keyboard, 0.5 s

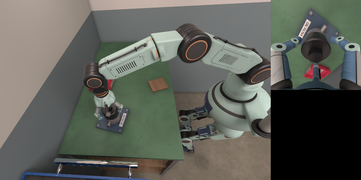R -168 569 326, 0 100 0, -98 0 18, 87, tips 0 -52 147, 44 26 146, -45 26 146. Base. Camera 671, -5 78 62, 100 6 0

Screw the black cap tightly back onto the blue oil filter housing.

> r1 q59
